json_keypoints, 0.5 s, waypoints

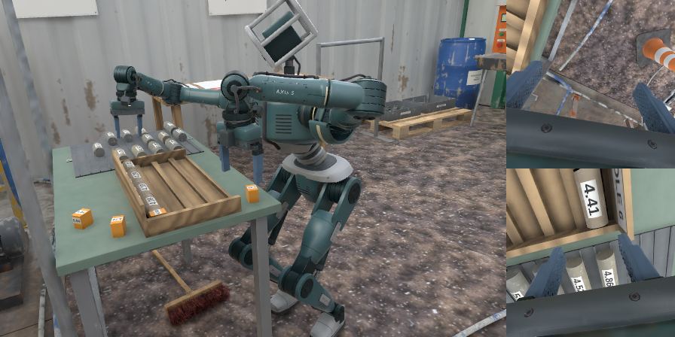R 474 -379 145, 10 -3 -99, 96 -26 10, 64. L 478 251 163, 0 0 -100, 0 100 0, 110. Base. Camera 1018 913 507, -61 -70 -37, -74 67 -5
{"right": {"points": [462.3, -374.5, 264.3, 433.9, -367.8, 140.5, 514.4, -389.4, 149.3]}, "left": {"points": [478.4, 251.5, 283.4, 478.4, 316.4, 163.3, 478.4, 186.4, 163.4]}, "base": [0.0, 0.0, 0.000]}

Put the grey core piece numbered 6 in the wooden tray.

{"right": {"points": [407.4, -474.5, 235.7, 368.6, -464.5, 115.1, 449.5, -486.2, 116.4]}, "left": {"points": [478.4, 251.1, 283.5, 478.4, 316.1, 163.5, 478.4, 186.1, 163.5]}}
